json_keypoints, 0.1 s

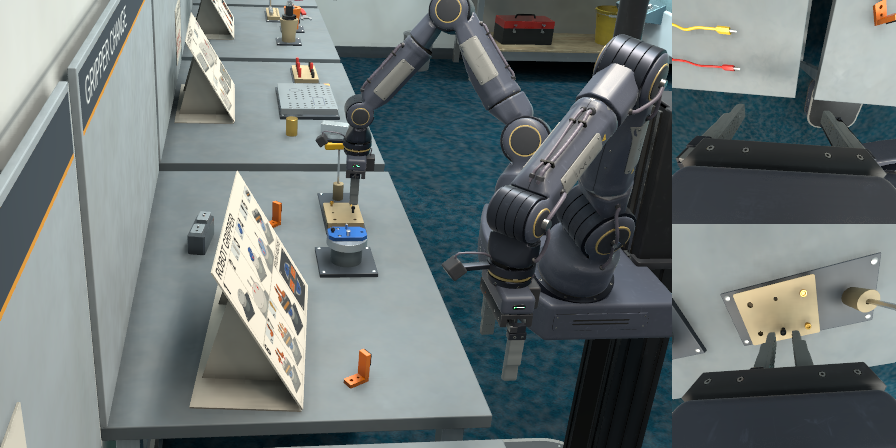R 419 -379 62, 0 0 -100, -14 -99 0, 22. L 321 502 207, 0 0 -100, 0 -100 0, 110. Base. Camera 714 1537 921, -12 -89 -43, -99 11 5
{"right": {"points": [418.6, -378.7, 181.8, 421.5, -358.2, 61.7, 415.7, -400.1, 61.9]}, "left": {"points": [321.3, 501.5, 327.0, 321.0, 436.6, 207.0, 321.1, 566.6, 207.1]}, "base": [0.0, 0.0, 0.000]}

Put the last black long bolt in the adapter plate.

{"right": {"points": [419.0, -377.7, 176.3, 421.8, -357.2, 56.2, 415.9, -399.1, 56.4]}, "left": {"points": [321.4, 501.6, 327.0, 321.0, 436.6, 207.0, 321.0, 566.6, 207.1]}, "base": [-0.1, -0.1, 0.000]}
